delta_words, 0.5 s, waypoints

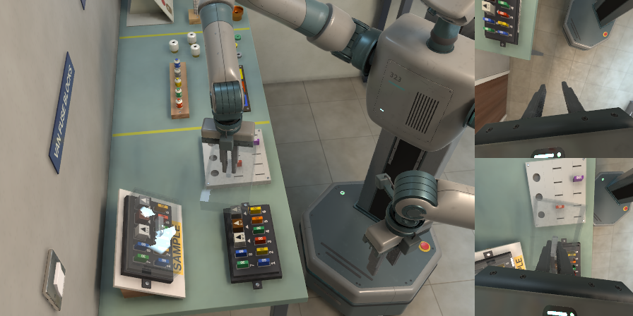R -27 1028 812, 0 100 1, 99 0 -13, 13. L 309 957 487, 0 100 0, 89 0 45, 42. Camera 1174, 0 77 63, 100 1 0

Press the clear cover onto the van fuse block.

R right 64 up 1 near 117 ccw 12 close 13 L right 125 near 39 ccw 12
